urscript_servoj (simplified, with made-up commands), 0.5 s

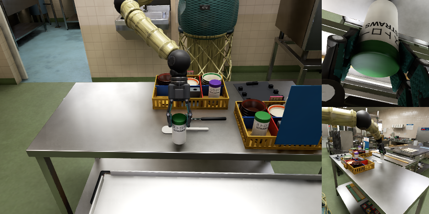R joints 89 18 72 66 -103 -53 47, 1015 -20 120, 44 7 -90, -17 99 0, 56. Torso joints 755. Base. Camera 1756 103 697, -80 -21 -56, -22 97 -4
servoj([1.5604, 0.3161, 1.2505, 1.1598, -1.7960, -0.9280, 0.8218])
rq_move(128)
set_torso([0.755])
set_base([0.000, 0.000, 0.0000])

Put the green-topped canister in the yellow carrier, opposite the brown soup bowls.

servoj([1.6644, 0.4755, 1.2595, 1.4790, -1.8516, -1.0261, 0.9801])
rq_move(138)
set_base([0.000, 0.000, 0.0002])
